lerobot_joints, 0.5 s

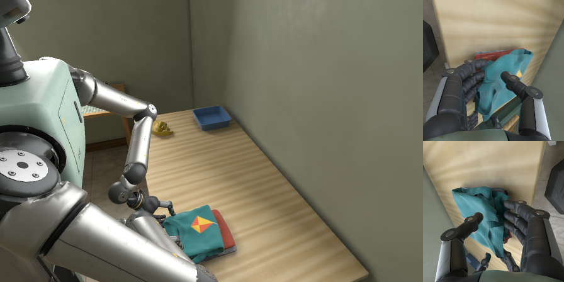R joints 50 27 -117 122 -46 -92 -18, 309 -80 97, 60 2 -80, -80 3 -60, 39, tips 0 -29 145, 23 27 147, 0 28 147, -23 28 147. L joints 51 26 -118 120 -43 -91 -20, 321 73 98, 62 -2 -79, 79 2 62, 27, tips 0 23 145, 23 -21 147, 0 -22 147, -23 -22 147. Torso joints 917. Base. Camera 268 -572 897, 28 77 -57, 94 -34 0
{"right_j1.pos": 49.5, "right_j2.pos": 26.9, "right_j3.pos": -117.3, "right_j4.pos": 121.7, "right_j5.pos": -46.1, "right_j6.pos": -91.7, "right_j7.pos": -18.4, "right_grip.pos": 31, "right_thumb_x.pos": 0.0, "right_thumb_y.pos": -28.7, "right_thumb_z.pos": 145.2, "right_index_x.pos": 23.0, "right_index_y.pos": 27.3, "right_index_z.pos": 146.7, "right_middle_x.pos": 0.0, "right_middle_y.pos": 27.6, "right_middle_z.pos": 146.6, "right_ring_x.pos": -23.0, "right_ring_y.pos": 27.7, "right_ring_z.pos": 146.9, "left_j1.pos": 51.2, "left_j2.pos": 25.6, "left_j3.pos": -118.3, "left_j4.pos": 120.4, "left_j5.pos": -43.5, "left_j6.pos": -90.9, "left_j7.pos": -20.0, "left_grip.pos": 21, "left_thumb_x.pos": 0.0, "left_thumb_y.pos": 22.8, "left_thumb_z.pos": 145.0, "left_index_x.pos": 23.0, "left_index_y.pos": -21.5, "left_index_z.pos": 146.7, "left_middle_x.pos": 0.0, "left_middle_y.pos": -21.7, "left_middle_z.pos": 146.6, "left_ring_x.pos": -23.0, "left_ring_y.pos": -21.8, "left_ring_z.pos": 146.7, "t1.pos": 916.6, "forward.pos": 0.0, "left.pos": 0.0, "turn_left.pos": 0.0}

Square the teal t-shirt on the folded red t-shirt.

{"right_j1.pos": 49.2, "right_j2.pos": 27.4, "right_j3.pos": -116.3, "right_j4.pos": 121.5, "right_j5.pos": -46.3, "right_j6.pos": -89.4, "right_j7.pos": -19.3, "right_grip.pos": 36, "right_thumb_x.pos": 0.0, "right_thumb_y.pos": -33.5, "right_thumb_z.pos": 145.2, "right_index_x.pos": 23.0, "right_index_y.pos": 31.0, "right_index_z.pos": 146.8, "right_middle_x.pos": 0.0, "right_middle_y.pos": 32.0, "right_middle_z.pos": 146.7, "right_ring_x.pos": -23.0, "right_ring_y.pos": 31.4, "right_ring_z.pos": 146.9, "left_j1.pos": 49.7, "left_j2.pos": 27.0, "left_j3.pos": -115.7, "left_j4.pos": 120.4, "left_j5.pos": -43.6, "left_j6.pos": -88.8, "left_j7.pos": -22.3, "left_grip.pos": 27, "left_thumb_x.pos": 0.0, "left_thumb_y.pos": 26.8, "left_thumb_z.pos": 145.0, "left_index_x.pos": 23.0, "left_index_y.pos": -25.1, "left_index_z.pos": 146.7, "left_middle_x.pos": 0.0, "left_middle_y.pos": -25.3, "left_middle_z.pos": 146.7, "left_ring_x.pos": -23.0, "left_ring_y.pos": -25.4, "left_ring_z.pos": 146.8, "t1.pos": 916.5, "forward.pos": 0.0, "left.pos": -0.1, "turn_left.pos": 0.0}
